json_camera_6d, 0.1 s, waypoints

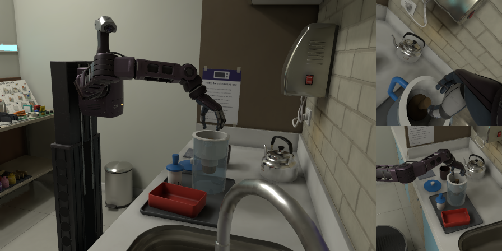R 83 3 1033, -4 97 24, 97 10 -23, 37, tips 13 15 105, 18 64 106, 3 64 105, -10 64 102, -23 66 92. Camera 1360, 4 -97 -23
{"arm": {"position": [0.083, 0.003, 1.033], "rotation": [0.246, -0.220, 0.944, 0.968, 0.098, -0.230], "gripper": 0.037, "thumb": [0.013, 0.015, 0.105], "index": [0.018, 0.064, 0.106], "middle": [0.003, 0.064, 0.105], "ring": [-0.010, 0.064, 0.102], "little": [-0.023, 0.066, 0.092]}}

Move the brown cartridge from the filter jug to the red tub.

{"arm": {"position": [0.082, 0.029, 1.038], "rotation": [0.244, -0.219, 0.945, 0.969, 0.097, -0.228], "gripper": 0.037, "thumb": [0.013, 0.015, 0.105], "index": [0.019, 0.066, 0.106], "middle": [0.003, 0.064, 0.105], "ring": [-0.010, 0.064, 0.102], "little": [-0.024, 0.065, 0.092]}}
